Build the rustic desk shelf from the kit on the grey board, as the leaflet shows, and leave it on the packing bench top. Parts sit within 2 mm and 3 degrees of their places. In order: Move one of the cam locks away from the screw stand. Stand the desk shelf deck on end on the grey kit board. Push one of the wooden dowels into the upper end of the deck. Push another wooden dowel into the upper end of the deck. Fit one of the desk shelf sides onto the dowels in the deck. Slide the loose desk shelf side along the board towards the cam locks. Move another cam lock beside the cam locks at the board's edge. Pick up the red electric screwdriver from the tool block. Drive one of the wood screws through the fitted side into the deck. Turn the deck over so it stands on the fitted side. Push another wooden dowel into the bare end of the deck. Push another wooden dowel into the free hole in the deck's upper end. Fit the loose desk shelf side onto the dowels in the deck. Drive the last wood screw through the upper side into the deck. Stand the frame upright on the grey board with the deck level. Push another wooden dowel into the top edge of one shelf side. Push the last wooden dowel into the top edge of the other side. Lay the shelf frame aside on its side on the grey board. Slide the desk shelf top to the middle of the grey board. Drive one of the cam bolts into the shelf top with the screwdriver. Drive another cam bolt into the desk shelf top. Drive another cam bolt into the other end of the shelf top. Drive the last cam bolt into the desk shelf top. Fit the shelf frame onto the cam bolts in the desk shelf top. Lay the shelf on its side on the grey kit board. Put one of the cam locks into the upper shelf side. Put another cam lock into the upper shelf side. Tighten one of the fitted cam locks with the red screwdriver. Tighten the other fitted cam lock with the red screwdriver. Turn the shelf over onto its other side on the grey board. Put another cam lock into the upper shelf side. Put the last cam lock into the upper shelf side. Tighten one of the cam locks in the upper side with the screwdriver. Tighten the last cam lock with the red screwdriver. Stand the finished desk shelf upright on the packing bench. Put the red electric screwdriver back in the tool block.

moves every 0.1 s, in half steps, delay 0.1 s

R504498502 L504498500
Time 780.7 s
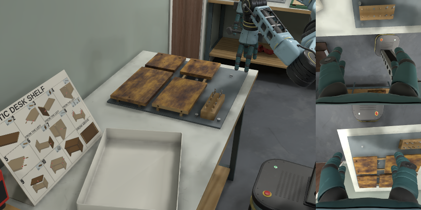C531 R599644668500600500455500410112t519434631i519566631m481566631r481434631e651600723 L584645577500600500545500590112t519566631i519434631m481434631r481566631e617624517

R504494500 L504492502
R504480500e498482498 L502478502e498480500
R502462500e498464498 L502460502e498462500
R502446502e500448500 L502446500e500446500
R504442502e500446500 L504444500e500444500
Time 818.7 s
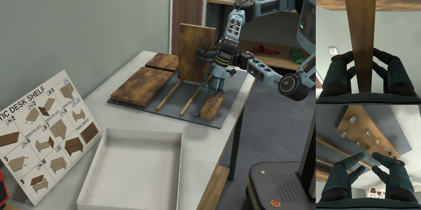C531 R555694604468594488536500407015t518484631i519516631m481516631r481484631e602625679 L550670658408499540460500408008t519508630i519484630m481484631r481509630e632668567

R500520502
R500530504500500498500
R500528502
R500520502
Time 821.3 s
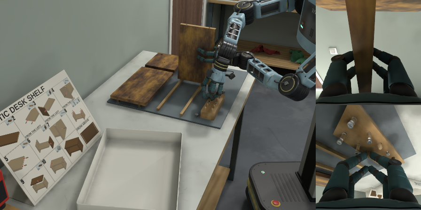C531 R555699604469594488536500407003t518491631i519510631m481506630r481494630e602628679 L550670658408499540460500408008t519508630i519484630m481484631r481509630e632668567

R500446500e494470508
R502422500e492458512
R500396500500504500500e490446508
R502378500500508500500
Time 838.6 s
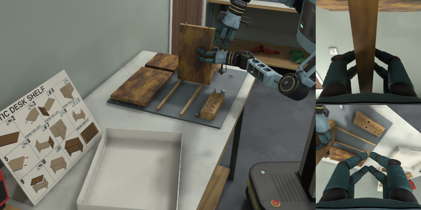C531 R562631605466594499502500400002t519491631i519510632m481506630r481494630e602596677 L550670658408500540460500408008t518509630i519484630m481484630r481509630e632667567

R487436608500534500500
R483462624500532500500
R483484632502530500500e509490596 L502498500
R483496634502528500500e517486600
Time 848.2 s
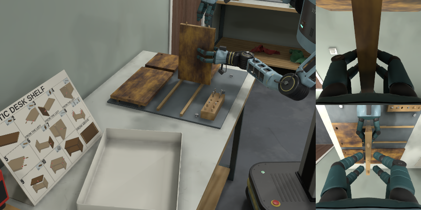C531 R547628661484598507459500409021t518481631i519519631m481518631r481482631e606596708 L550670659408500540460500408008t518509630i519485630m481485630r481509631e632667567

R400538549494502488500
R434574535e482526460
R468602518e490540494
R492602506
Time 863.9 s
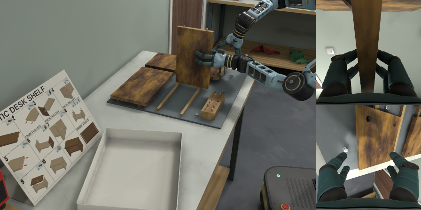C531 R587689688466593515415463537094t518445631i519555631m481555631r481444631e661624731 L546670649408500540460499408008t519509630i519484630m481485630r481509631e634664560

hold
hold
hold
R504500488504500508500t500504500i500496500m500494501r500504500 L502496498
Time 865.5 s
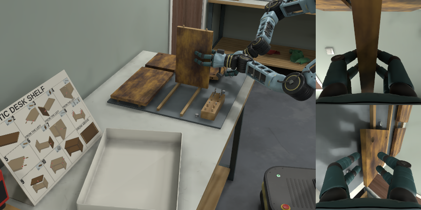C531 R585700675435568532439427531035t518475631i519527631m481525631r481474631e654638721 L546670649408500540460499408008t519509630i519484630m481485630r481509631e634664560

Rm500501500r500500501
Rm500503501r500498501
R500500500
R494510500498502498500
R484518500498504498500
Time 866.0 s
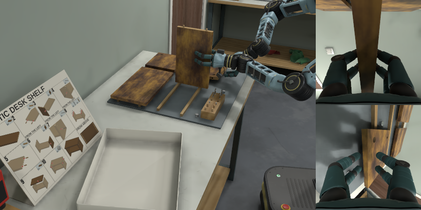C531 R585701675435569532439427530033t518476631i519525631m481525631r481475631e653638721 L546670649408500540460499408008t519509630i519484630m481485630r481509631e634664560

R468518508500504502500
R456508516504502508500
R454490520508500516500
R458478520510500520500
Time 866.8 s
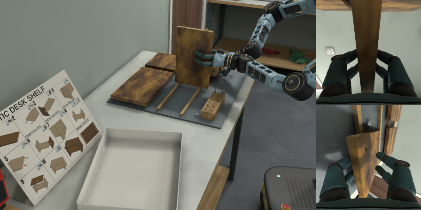C531 R572699680427557538450418526034t518474631i519525631m481525631r481474631e651639718 L546670649408500540460499408008t519509630i519484630m481485630r481509631e634664560

R468494514508500518500
R474496512506500514500
R486498508t500502500r500502500
R494498504502500504500
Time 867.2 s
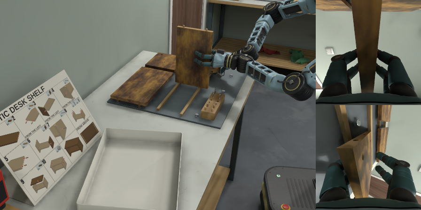C531 R567699683422548541458412522035t519474631i519525631m481525631r481474631e650640717 L546670649408500540460499408008t519509630i519484630m481485630r481509631e634664560

R500498500t500503500
hold
hold
Ri500495500m500495500r500501500
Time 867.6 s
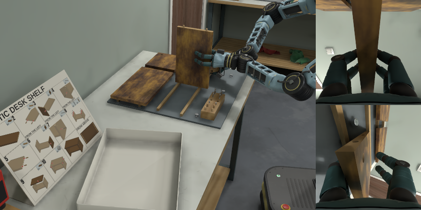C531 R566699683422547541459412522034t519474631i519525631m481525631r481475631e650640717 L546670649408500540460499408008t519509630i519484630m481485630r481509631e634664560

Rt500501500
Ri500495500m500495500r500499500
Ri500495500m500495500
Ri500495500m500495500
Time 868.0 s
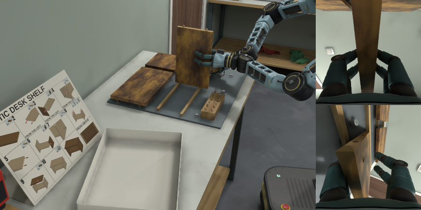C531 R566699683422547541459412522030t519474632i519520631m481520631r481474631e650640717 L546670649408500540460499408008t519509630i519484630m481485630r481509631e634664560

Ri500495500m500495500
Ri500495500m500495500
Ri500495500m500495500
Ri500495500m500495500
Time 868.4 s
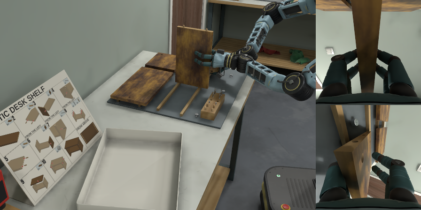C531 R566699683422547541459412522024t519474632i519514631m481514631r481473631e650640717 L546670649408500540460499408008t519509630i519484630m481485630r481509631e634664560

Ri500495500m500495500
Ri500495500m500495500
Ri500495500m500495500
Ri500495500m500495500
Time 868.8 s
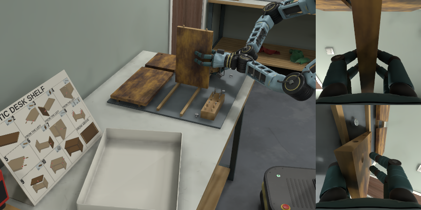C531 R566699683422547541459412522018t519474632i519508631m481508631r481473631e650640717 L546670649408500540460499408008t519509630i519484630m481485630r481509631e634664560

Rt500509497i500491495m500490495r500512497
Rt500524491i500473481m500472481r500533486
Rt499534482i500462464m500462464r500548470
Rt499535480i500460459m500460459r500549465
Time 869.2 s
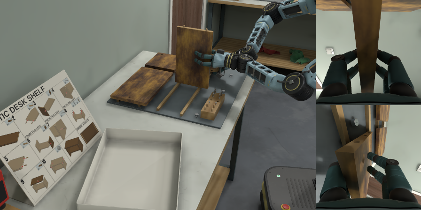C531 R566699683422547541459412522009t519477630i519503629m481502629r481476630e650640717 L546670649408500540460499408008t519509630i519484630m481485630r481509631e634664560

Ri500460460m500461460
Rt500534481
Rr500548466
Li500547458m500546463r500456461
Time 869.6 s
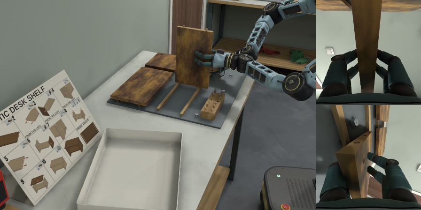C531 R566699683422547541459412522008t518478630i519503629m481502629r481477630e650640717 L546670649408500540460499408008t519509630i519484630m481485630r481509631e634664560

hold
R502492498
R504470498
R508442496500500502500
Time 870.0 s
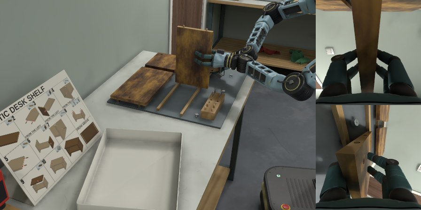C531 R566698683422547541459412522008t518478630i519503629m481502629r481477630e650639717 L546670649408500540460499408008t519509630i519484630m481484630r481509631e634664560

R510408496502500506500e502468520
R510384496506500512500e502462522
R504368498510500516500e500456522
R502364498512498520500e500458518
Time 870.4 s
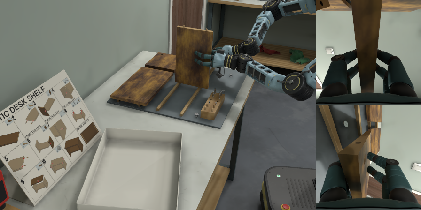C531 R567683683420543541462410521008t518478630i519503629m481502629r481477630e651633721 L546670649408500540460499408008t519509630i519484630m481484630r481509631e634663560

R500364500512498522500e500460516
R500364498512498524500e500462514
R502366500512498524500e500462512
R502366498512498524500e500462510
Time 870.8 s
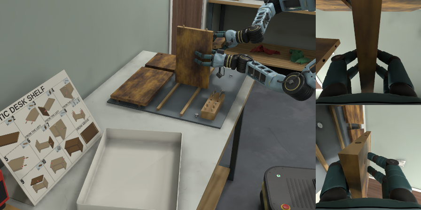C531 R567661683415531542473405515008t518478630i519503629m481502629r481477630e651626724 L546670649408500540460499408008t519509630i519484630m481484630r481509631e634664560

R502366500512498522500e502464510
R500366498512498522500e500462508
R500366496512500522500e496464504
R496368490512500524500e490458500
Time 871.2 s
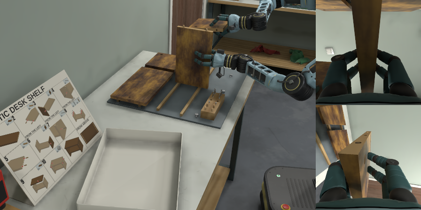C531 R567638683411517543485402508008t518478630i519503629m481502629r481477630e652620726 L546670649408500540460499408008t519509630i519484630m481484630r481509631e634663560

R488374472512498522500
R476388450510498520500
R459416422508498516500
R447444402i500460461r500548465
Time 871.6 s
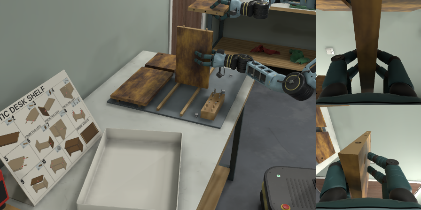C531 R563618679410504543497400503008t518478630i519503629m481502629r481477630e646614722 L546670649408500540460499408008t519509630i519484630m481484630r481509631e634663560

R441470388504500506500e419494401
R439486383e425490393
R439494381
R439498381
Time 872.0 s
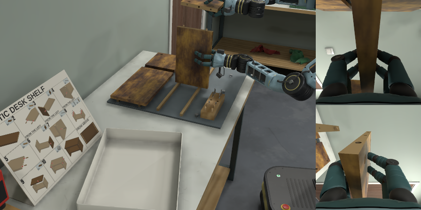C531 R553613661410500544500400501008t518478630i519503629m481502629r481477630e633613704 L546670649408500540460499408008t519509630i519484630m481484630r481509631e634664560

R439502381
R443512386e467506380
R461540416e481518410
R480568452e494530448
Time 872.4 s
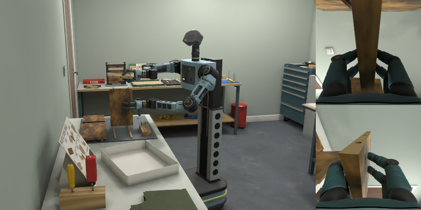C514 R441590813401500485500400501008t518478630i519503629m481502629r481477630e487590895 L441646821402500481519499402008t519509630i519484630m481484630r481509631e564639798

R505582486e511536483
R501570503
R502544508
R504520505
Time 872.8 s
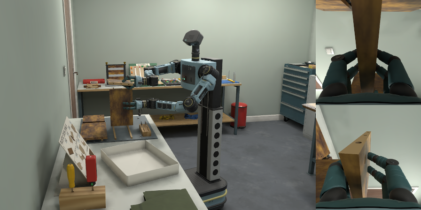C514 R442602809401500484500400501008t518478630i519503629m481502629r481477630e488596893 L441646821402500481519499402008t519509630i519484630m481484630r481509631e564640798

hold
hold
hold
hold
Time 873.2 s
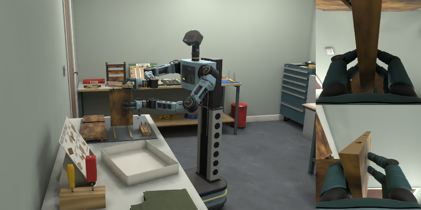C514 R442604809401500484500400501008t518478630i519503629m481502629r481477630e488596893 L441646821402500481519499402008t519509630i519484630m481484630r481509631e564640798

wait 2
R502496504
hold
Rt500533482i499460461m499461461r499548464
hold
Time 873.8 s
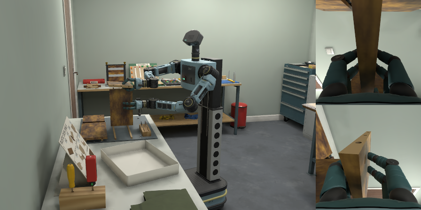C514 R442604809401500484499400501008t519478630i519503629m481502629r481477630e488596894 L441646821402500481519499402008t519509630i519484630m481484630r481509631e564640798

R503496502
hold
R503496502502500501500
R504498501503502499500
R507500497503504495500
R511500495506506492500
R513502492508508488500
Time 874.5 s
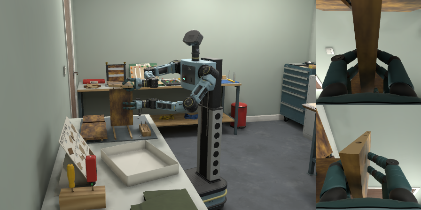C514 R442604809401503486497400499008t519478630i519503629m481502629r481477630e489596892 L441646821402500481519499402008t519509630i519484630m481484630r481509631e564640798

R512502493507508490500
R511500495506508492500
hold
hold
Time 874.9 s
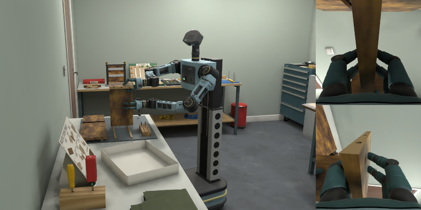C514 R444605808401509491491400496008t519478630i519503629m481502629r481477630e491596889 L441646821402500481519499402008t519509630i519484630m481484630r481509631e564640798

hold
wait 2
R502500501
R502502501
R502506501
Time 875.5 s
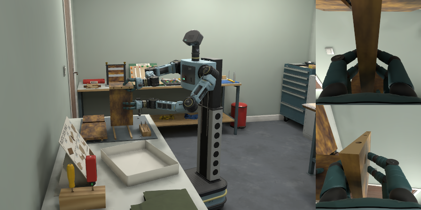C514 R443605807401509491491401496008t519478630i519503629m481502629r481477630e491596889 L441646821402500481519499402008t519509630i519484630m481484630r481509631e564640798

R503508502500500500500
R503510502
R503508502
R502506501
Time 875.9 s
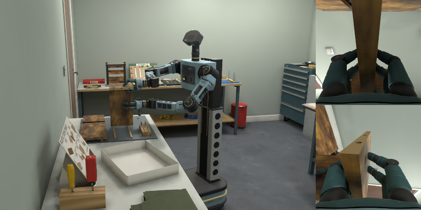C514 R443607807401510491490401496008t519478630i519503629m481502629r481477630e491597889 L441646821402500481519499402008t519509630i519484630m481484630r481509631e564640798

R500502500t500533483i499460461m499461461r499548463
R501500498
R503500499
R507500500
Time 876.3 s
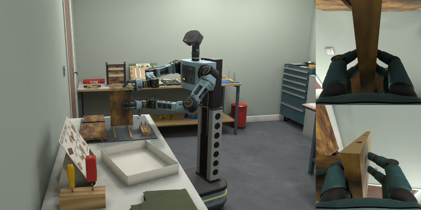C514 R443608807401510491490401496008t519478630i519503629m481502629r481477630e491597888 L441646821402500481519499402008t519509630i519484630m481485630r481509631e564640798

hold
R507498504
R506498506
R504498508
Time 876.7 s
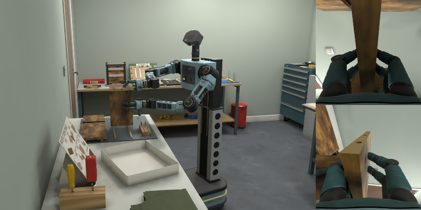C514 R444608807401510491491401496008t519478630i519503629m481502629r481477630e491598888 L441646821402500481519500402008t519509630i519484630m481484630r481509631e564640798

R502498508
hold
R498498503
R498498499
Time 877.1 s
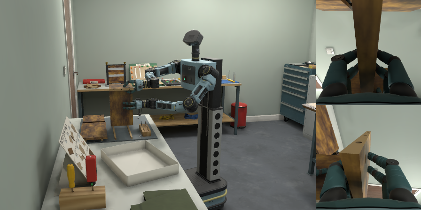C514 R444608808401510491491401496008t519479630i519503629m481502629r481478630e491598889 L441646821402500481519499402008t519509630i519484630m481484630r481509631e564640798

R499500497
R501502498
R503506502
R503512502
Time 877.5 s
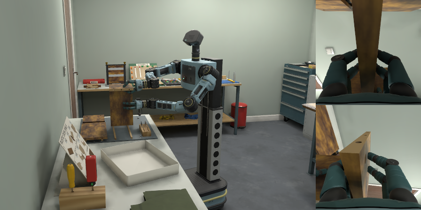C514 R444609807401510491491401496008t519479630i519503629m481503629r481478630e491598888 L441646821402500481519499402008t519509630i519484630m481484630r481509631e564640798

R502520504
R501526503
R501532503i499460461m499460460r499547464 Lt500468476i500547459r500456460
R498536503i499460461m499459460r499546465e503508499
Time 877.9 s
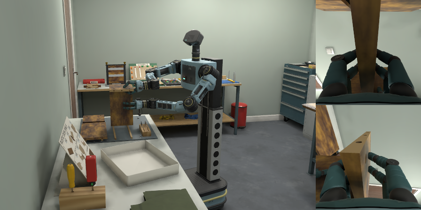C514 R444610807401508491492400496008t519480630i519505630m481505630r481480629e492599888 L441646821402500481519500402008t519509630i519484630m481484630r481509631e563640798

R498538503t500532481i500458458m500458458r500545467
R497536505
hold
hold
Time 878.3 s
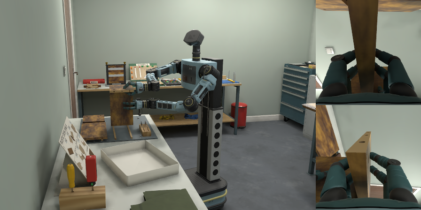C514 R445612807401506491494400496009t519483629i519508630m481509631r481484629e492599887 L441646821402499481519500402008t519508629i519484630m481484630r481509631e563639798

hold
R496524507t500522489i500462471m500461470r500533479
R498518506t500508497i500485493m500484493r500513495
R499514504t500499500i500501500m500501500r500499500
R501508503t500496500i500501499m500502499r500496500
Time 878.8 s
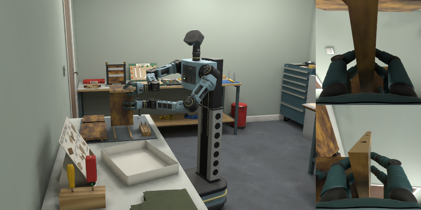C514 R445613807401507491493400496011t519485628i519512631m481512632r481485629e492600887 L441646821402499481519500402008t519508629i519484630m481485630r481509631e563640798

R499502502t500493501i500501499m500501499r500493501
R505496503t500486502i500516498m500516498r500486501
R530494506t500490502i500518498m500518498r500489502
R560490507
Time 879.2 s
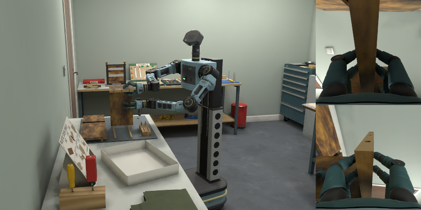C514 R445613807401509491491400496033t519474630i519523631m481523631r481476630e492599888 L441646821402500481519500402008t519509629i519484630m481484630r481509631e564640798

R597488510t500498501i500505500m500505500r500496501
R616486518i500499501m500500501e508502488
R602488545t500499500m500498501e494500508
R571490577t500499500
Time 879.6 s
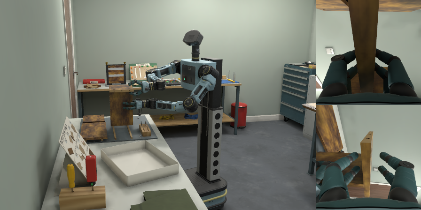C514 R460611809401510490491401496045t519470631i519532631m481532631r481470631e493600887 L441646821402499481519500402008t519509630i519484630m481484630r481509631e564640798

R528496608e466534579
R498498629e469566607
R481498639e474572625
R474498642e478550632
